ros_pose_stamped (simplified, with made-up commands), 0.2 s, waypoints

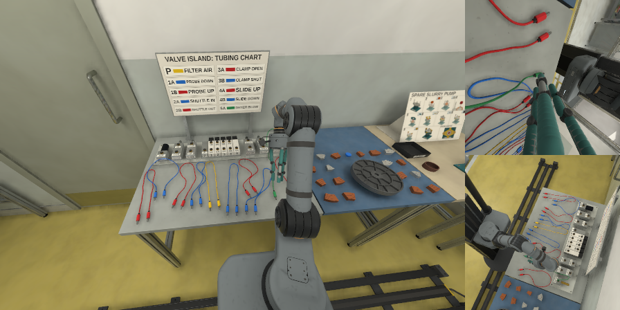R 432 -79 70, -63 10 -77, -52 -79 33, 28. Base. Head -5 44. Camera 22 161 631, 72 -6 -69, -9 -100 0
pose: {position: {x: 0.4322, y: -0.0786, z: 0.0699}, orientation: {x: 0.884, y: -0.319, z: -0.336, w: 0.064}}
gripper: {position: 0.0276}
base: {forward: 0.0000, left: 0.0000, turn_left: 0.000}
head: {pan: -0.086, tilt: 0.767}

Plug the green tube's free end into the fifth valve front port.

pose: {position: {x: 0.4158, y: -0.0711, z: 0.0549}, orientation: {x: 0.868, y: -0.284, z: -0.397, w: 0.087}}
